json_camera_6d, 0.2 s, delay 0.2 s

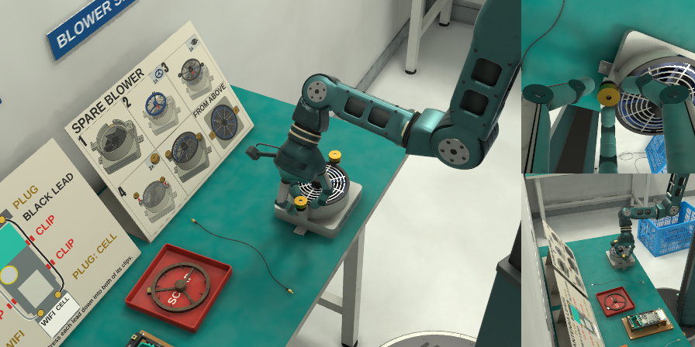R 81 55 1340, 6 71 70, 67 -55 49, 37, tips 0 -27 152, 23 13 153, -23 13 152. Camera 1076, -7 -71 -70
{"arm": {"position": [0.081, 0.055, 1.340], "rotation": [-0.736, -0.444, 0.510, 0.674, -0.551, 0.493], "gripper": 0.037, "thumb": [0.000, -0.027, 0.152], "index": [0.023, 0.013, 0.153], "middle": [-0.023, 0.013, 0.152]}}

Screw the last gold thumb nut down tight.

{"arm": {"position": [0.080, 0.054, 1.340], "rotation": [-0.989, -0.046, 0.139, 0.131, -0.703, 0.699], "gripper": 0.037, "thumb": [0.000, -0.027, 0.152], "index": [0.023, 0.014, 0.153], "middle": [-0.023, 0.013, 0.152]}}
